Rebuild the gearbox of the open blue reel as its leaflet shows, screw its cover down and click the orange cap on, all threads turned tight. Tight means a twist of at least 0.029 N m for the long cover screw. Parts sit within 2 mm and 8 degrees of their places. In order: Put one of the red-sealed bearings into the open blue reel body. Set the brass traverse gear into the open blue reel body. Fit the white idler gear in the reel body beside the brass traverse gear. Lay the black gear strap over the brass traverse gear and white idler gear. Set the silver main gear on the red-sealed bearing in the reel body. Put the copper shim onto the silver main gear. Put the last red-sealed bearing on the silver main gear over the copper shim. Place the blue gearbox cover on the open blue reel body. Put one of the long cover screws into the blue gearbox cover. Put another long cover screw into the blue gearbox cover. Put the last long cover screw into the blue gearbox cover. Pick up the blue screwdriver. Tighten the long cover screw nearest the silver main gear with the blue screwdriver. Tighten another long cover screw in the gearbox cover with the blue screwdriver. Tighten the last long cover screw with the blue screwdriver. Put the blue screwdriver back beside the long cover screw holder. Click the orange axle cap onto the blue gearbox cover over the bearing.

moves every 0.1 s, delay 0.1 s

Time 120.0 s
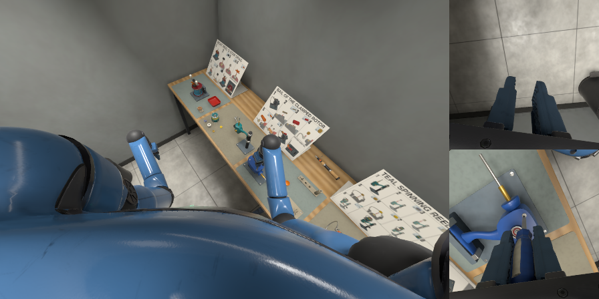C561 R549690333500600501401500484024e555647255 L398701347500600500405500469023e439646278

R500502499499560500500
R500502499499559500500
R500502499500559500500
R500502499500559501500
R500502499500560501500
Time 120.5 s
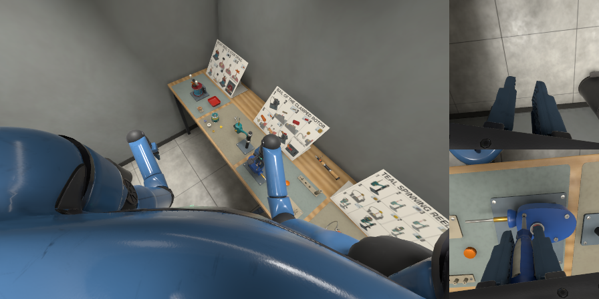C561 R549690333500600500443500582024e555647255 L398701347500600500405500469023e439646278

R500502499500560500500
R500502499500560500500
R500502499500560500500
R500502499500559500500
R500502499500555500500
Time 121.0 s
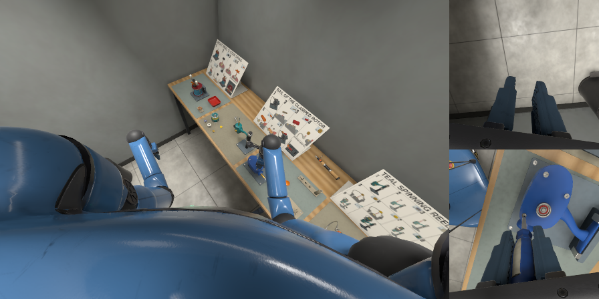C561 R549690333500600500550500587024e555647255 L398701347500600500405500469023e439646278

R500502500500535500500
R500502500
hold
R500502500500501500500
hold
hold
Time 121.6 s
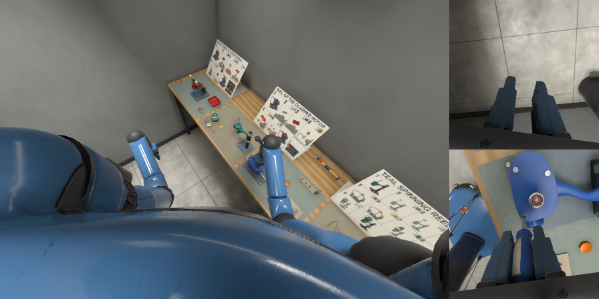C561 R549690333500600500587500550024e555647255 L398701347500600500405500469023e439646279

R500500500
R500498500500496500500
R500497500500476500500
R500498500500454500500
R500499500500444500500
R501500500500442500500
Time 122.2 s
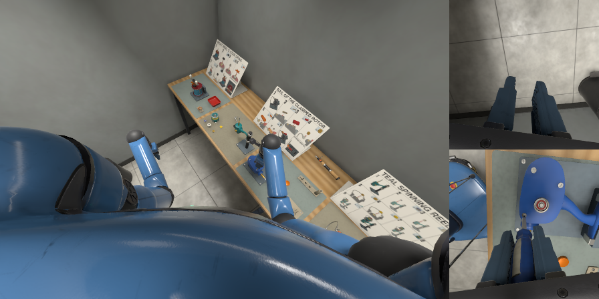C561 R549690333500600500554500584024e555647255 L398701347500600500405500469023e439646278

R501500500500441500500
R500500500500441500500
R500499500500442500500
R500499500500442500500
R500500500500442500500
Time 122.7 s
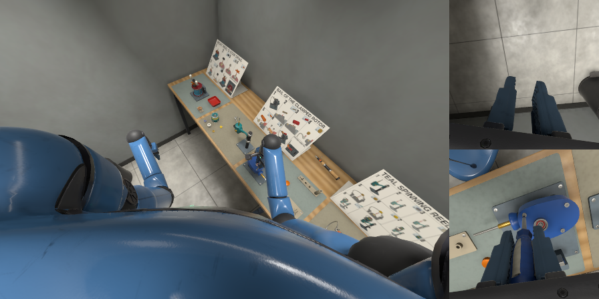C561 R549690333500600500447500585024e555647255 L398701347500600500405500469023e439646278

R500500500500441500500
R500500500500441500500
R499499500500442499500
R499499500500442499500
R500500500500441500500
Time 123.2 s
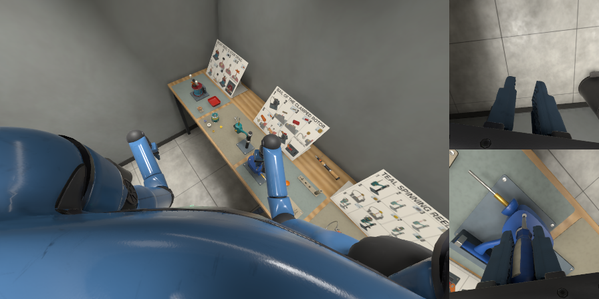C561 R549690333500600500401500489024e555647255 L398701347500600500405500469023e439646278

R500500500500441500500
R500500500500442500500
R499499500500442500500
R499499500500442500500
R500500499500442499500
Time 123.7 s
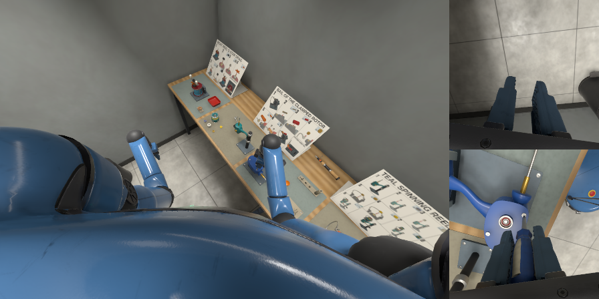C561 R549690333500600500456500410024e555647255 L398701347500600500405500469023e439646278

R500500499500441499500
R500500499500441500500
R500499500500442500500
R500499500500442500500
R500500499500446500500
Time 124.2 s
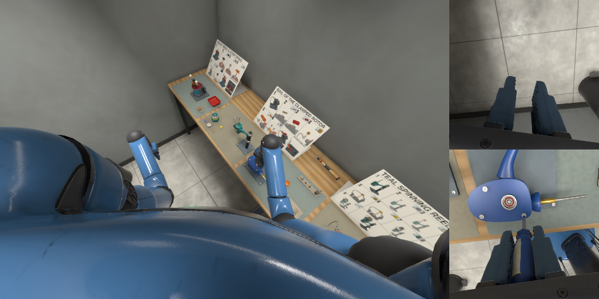C561 R549690333500600500570500429024e555647255 L398701347500600500405500469023e439646278

R501502499500467500500
R501504500500493500500
R500503500500523500500
R499502500500547500500
R500502500500557500500
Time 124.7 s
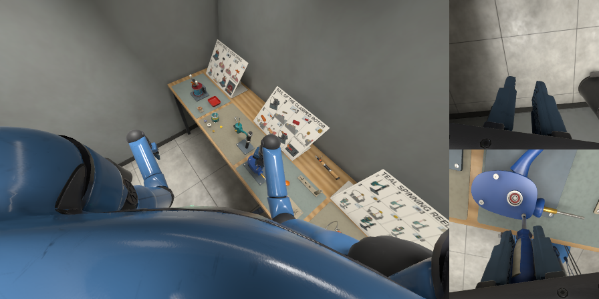C561 R549690333500600500580500440024e555647255 L398701347500600500405500469023e439646279

R500502500500559501500
R500502500500559501500
R500502500500559500500
R500502500500560500500
R500502501500560500500
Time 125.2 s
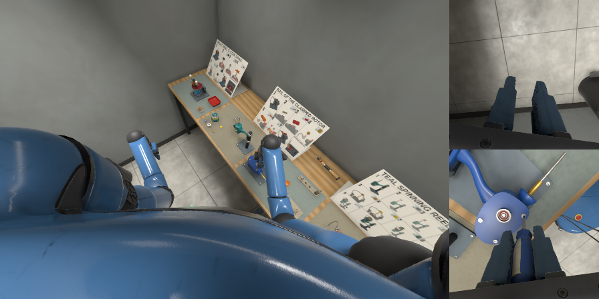C561 R549690333500600500482500402024e555647255 L398701347500600500405500469023e439646279

R501502501500559500500
R501502500500560500500
R501502500500560500500
R501502500500560500500
R501502500500560500500
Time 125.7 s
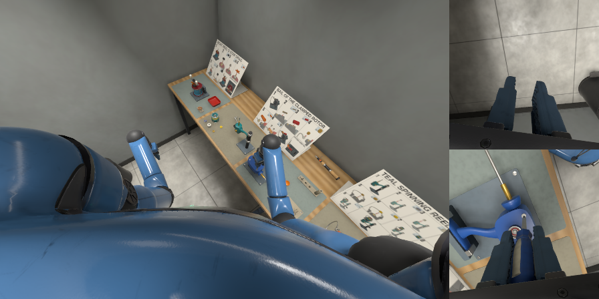C561 R549690333500600500407500463024e555647255 L398701347500600500405500469023e439646278

R501502499500559500500
R501502499500559500500
R501502499500560500500
R501502499500560500500
R500502499499560500500
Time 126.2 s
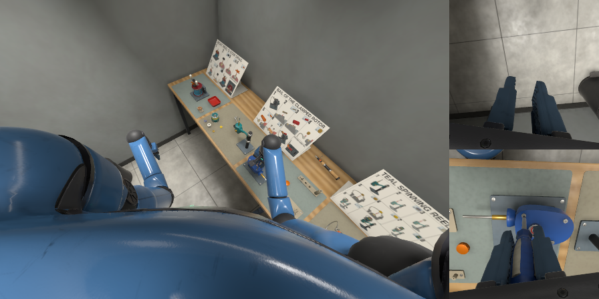C561 R549690333500600501434499575024e555647255 L398701347500600500405500469023e439646278

R500502499499559500500
R500502499500559500500
R500502499500560500500
R500502499500559500500
R500502499500559500500
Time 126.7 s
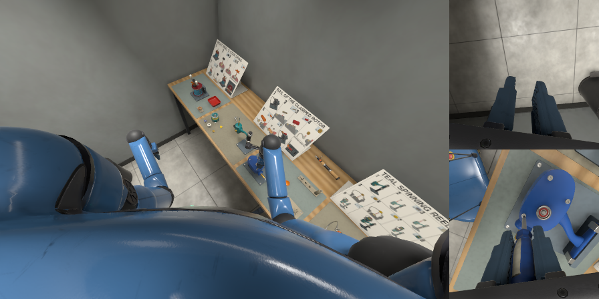C561 R549690333500600500540500592024e555647255 L398701347500600500405500469023e439646279

R500502499500556500500
R500502499500535500500
R500502499500513500500
hold
hold
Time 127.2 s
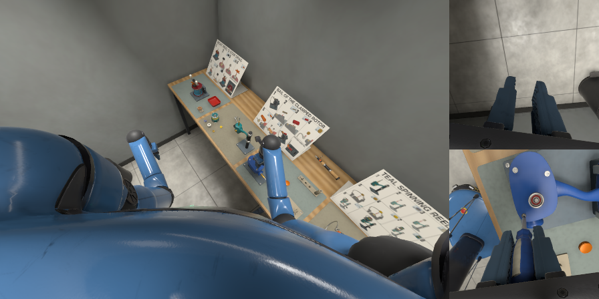C561 R549690333500600501587499550024e555647254 L398701347500600500405500469023e439646278

R500500500
R500498500499496500500
R500497500499475500500
R500498500500453500500
R500499500500444500500
R500500499500442500500
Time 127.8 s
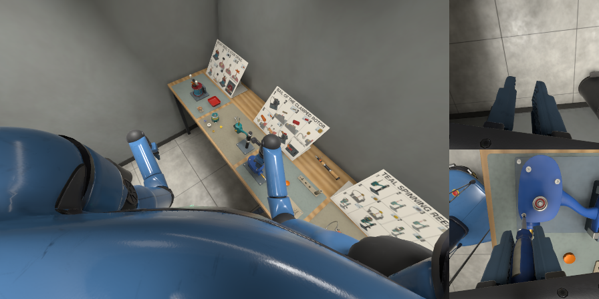C561 R549690333500600500570500571024e555647255 L398701347500600500405500469023e439646278

R500500500500442500500
R500500500500442500500
R500499500500442500500
R500499500500442500500
R500500501500442500500
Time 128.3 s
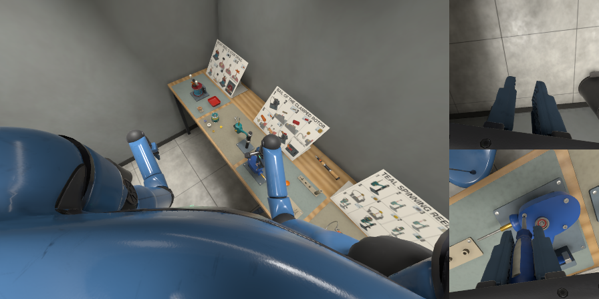C561 R549690333500600500457500590024e555647255 L398701347500600500405500469023e439646278

R500500501500442500500
R500500500500441500500
R500500500500441499500
R500499500500442499500
R499499500500442500500
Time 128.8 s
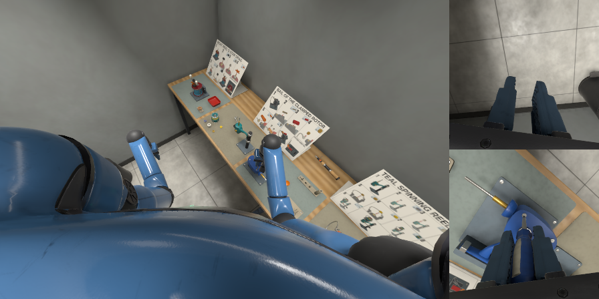C561 R549690333500600500400500500024e555647255 L398701347500600500405500469023e439646278

R499500500500442500500
R500500500500442500500
R500499499500441500500
R500499499500441499500
R500500499500442499500
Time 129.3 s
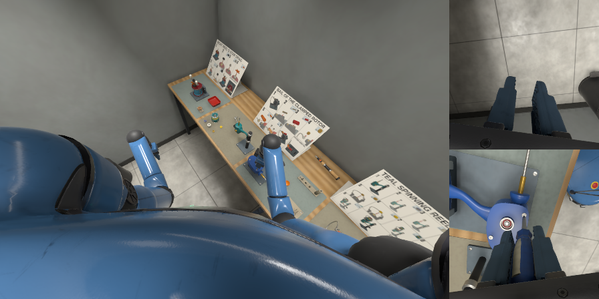C561 R549690333500600500456500410024e555647255 L398701347500600500405500469023e439646278

R500500500500442500500
R500500500500442500500
R500499500500442500500
R500499499500441500500
R500500499500445500500
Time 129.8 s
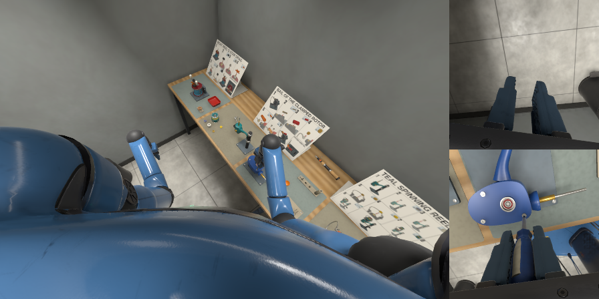C561 R549690333500600500562500421024e555647255 L398701347500600500405500469023e439646278

R500503499500467500500
R500504500500493500500
R500502500500523500500
R500502500500547500500
R500502500500557500500
